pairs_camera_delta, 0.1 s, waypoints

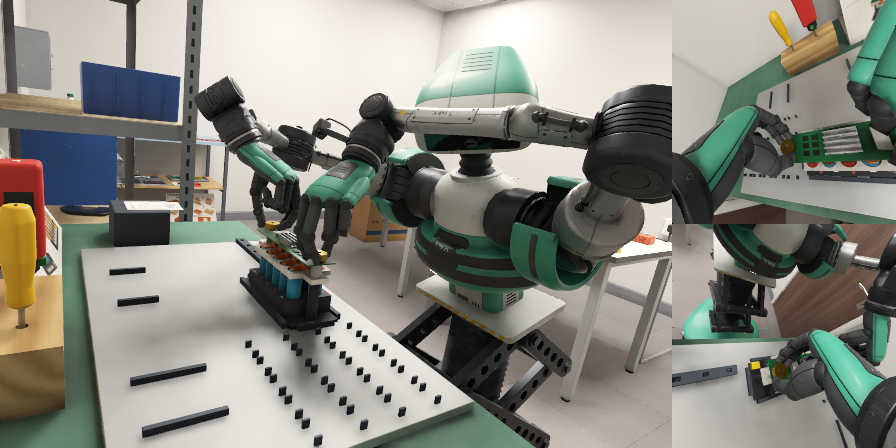R -112 -5 752, -13 96 24, 98 16 -9, 20, tips 15 29 125, 24 63 126, 7 64 126, -10 40 65, -22 39 59. L -24 38 620, -12 96 23, 57 -12 81, 19, tips 15 -30 124, 24 -64 126, 6 -63 125, -10 -41 65, -21 -39 59. Base. Camera 313, 13 -96 -24

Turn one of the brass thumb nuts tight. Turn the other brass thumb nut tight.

R: position x=+0 y=+0 z=+0 rotation rx=-5.1 ry=+37.1 rz=+9.3 grip=-16 thumb thumb_x=+1 thumb_y=+13 thumb_z=-4 index index_x=-1 index_y=-6 index_z=-2 middle middle_x=-1 middle_y=-6 middle_z=-3 ring ring_x=+0 ring_y=+0 ring_z=-5 little little_x=+1 little_y=+0 little_z=-4 | L: position x=+0 y=-1 z=+0 rotation rx=-4.8 ry=+37.2 rz=+8.8 grip=-15 thumb thumb_x=+1 thumb_y=-11 thumb_z=-3 index index_x=-1 index_y=+6 index_z=-2 middle middle_x=+0 middle_y=+6 middle_z=-2 ring ring_x=+0 ring_y=+0 ring_z=-4 little little_x=+1 little_y=+0 little_z=-3 | base forward=+0 left=+0 turn_left=+0.0
